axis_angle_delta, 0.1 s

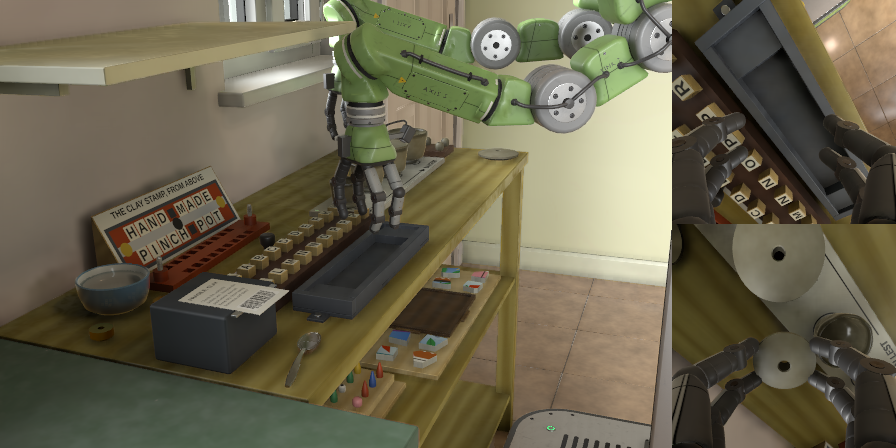R 589 -52 116, 0 0 -100, -77 63 0, 46, tips 19 -30 147, 18 32 147, -18 31 146, -18 -30 147. L 383 359 79, 0 0 -100, -82 57 0, 73, tips 19 45 146, 18 -44 146, -18 -44 146, -18 45 146. Base. Camera -61 1462 453, 39 -87 -31, -91 -40 -3

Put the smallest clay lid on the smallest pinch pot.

right position: -1.9 5.3 -0.5; rotation: 0.89 0.46 0.05 0.4; gripper: 3.1; thumb: 0.0 0.9 -0.2; index: 0.0 -1.5 -0.3; middle: 0.0 -1.4 -0.3; ring: 0.0 1.4 -0.3
left position: 0.0 0.0 0.0; rotation: -0.93 -0.36 0.03 0.1; gripper: 7.4; thumb: 0.0 0.0 0.0; index: 0.0 0.0 0.0; ring: 0.0 0.0 0.0
base: 0.0 0.0 0.0
